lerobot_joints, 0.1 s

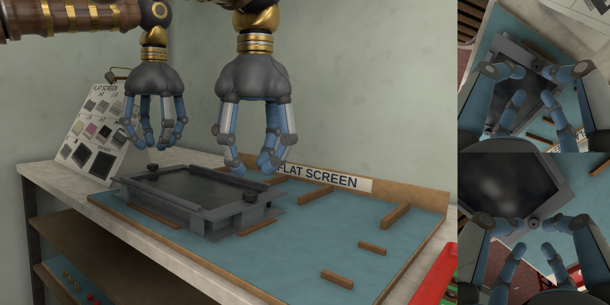R joints -9 2 -5 97 0 -98 95, 539 -121 908, 1 0 -100, 16 -99 0, 47, tips 0 -34 178, 32 0 178, 0 32 178, -33 0 178. L joints -8 -2 -1 101 0 -99 -87, 516 169 910, 0 0 -100, 12 99 0, 46, tips 0 34 178, 33 0 178, 1 -32 178, -32 -1 178. Torso joints 638. Camera 145 -500 1026, 66 73 -18, 75 -67 2
{"right_j1.pos": -9.4, "right_j2.pos": 1.7, "right_j3.pos": -5.4, "right_j4.pos": 97.1, "right_j5.pos": 0.1, "right_j6.pos": -98.2, "right_j7.pos": 95.4, "right_grip.pos": 24, "right_thumb_x.pos": 0.0, "right_thumb_y.pos": -34.3, "right_thumb_z.pos": 178.4, "right_index_x.pos": 32.4, "right_index_y.pos": -0.2, "right_index_z.pos": 178.0, "right_middle_x.pos": 0.2, "right_middle_y.pos": 32.4, "right_middle_z.pos": 177.8, "right_ring_x.pos": -32.7, "right_ring_y.pos": 0.1, "right_ring_z.pos": 178.5, "left_j1.pos": -8.3, "left_j2.pos": -2.0, "left_j3.pos": -1.1, "left_j4.pos": 101.4, "left_j5.pos": -0.1, "left_j6.pos": -99.3, "left_j7.pos": -87.4, "left_grip.pos": 24, "left_thumb_x.pos": 0.0, "left_thumb_y.pos": 33.6, "left_thumb_z.pos": 178.4, "left_index_x.pos": 32.7, "left_index_y.pos": 0.4, "left_index_z.pos": 178.5, "left_middle_x.pos": 0.6, "left_middle_y.pos": -32.0, "left_middle_z.pos": 178.1, "left_ring_x.pos": -31.9, "left_ring_y.pos": -0.5, "left_ring_z.pos": 177.8, "t1.pos": 637.9}

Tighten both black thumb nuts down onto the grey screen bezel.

{"right_j1.pos": -9.5, "right_j2.pos": 2.1, "right_j3.pos": -5.5, "right_j4.pos": 99.4, "right_j5.pos": 0.2, "right_j6.pos": -101.1, "right_j7.pos": 95.6, "right_grip.pos": 28, "right_thumb_x.pos": 0.0, "right_thumb_y.pos": -37.5, "right_thumb_z.pos": 178.6, "right_index_x.pos": 37.1, "right_index_y.pos": 0.3, "right_index_z.pos": 178.7, "right_middle_x.pos": 0.5, "right_middle_y.pos": 37.2, "right_middle_z.pos": 178.6, "right_ring_x.pos": -37.5, "right_ring_y.pos": -0.1, "right_ring_z.pos": 178.9, "left_j1.pos": -8.9, "left_j2.pos": -1.4, "left_j3.pos": -1.7, "left_j4.pos": 103.3, "left_j5.pos": 0.0, "left_j6.pos": -102.1, "left_j7.pos": -86.3, "left_grip.pos": 28, "left_thumb_x.pos": 0.0, "left_thumb_y.pos": 36.8, "left_thumb_z.pos": 179.2, "left_index_x.pos": 37.4, "left_index_y.pos": 0.0, "left_index_z.pos": 178.8, "left_middle_x.pos": -0.4, "left_middle_y.pos": -37.9, "left_middle_z.pos": 178.5, "left_ring_x.pos": -37.3, "left_ring_y.pos": -0.5, "left_ring_z.pos": 178.9, "t1.pos": 637.8}
